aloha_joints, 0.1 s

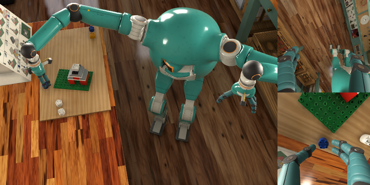R joints -40 102 59 71 109 -83 -72, 386 -660 854, 2 4 -100, 58 81 4, 41, tips 0 -30 146, 12 29 147, -12 29 147. L joints 105 95 -33 121 -58 115 -27, 371 296 1032, 1 0 -100, 0 -100 0, 126, tips 0 75 145, 12 -74 147, -12 -74 147. Torso joints 348. Base. Camera 1152 112 2158, -53 -17 -83, -29 96 -1
[1.831, 1.650, -0.570, 2.108, -1.017, 2.010, -0.472, 1.00, 0.000, 0.075, 0.145, 0.012, -0.074, 0.147, -0.012, -0.074, 0.147, -0.703, 1.786, 1.021, 1.239, 1.898, -1.457, -1.256, 0.33, 0.000, -0.030, 0.146, 0.012, 0.029, 0.147, -0.012, 0.029, 0.147, 0.348, 0.000, 0.000, 0.000]

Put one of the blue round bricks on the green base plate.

[1.831, 1.651, -0.570, 2.108, -1.017, 2.010, -0.472, 1.00, 0.000, 0.075, 0.145, 0.012, -0.074, 0.147, -0.012, -0.074, 0.147, -0.711, 1.789, 0.981, 1.248, 1.917, -1.409, -1.260, 0.33, 0.000, -0.030, 0.146, 0.012, 0.029, 0.147, -0.012, 0.029, 0.147, 0.348, 0.000, 0.000, 0.000]
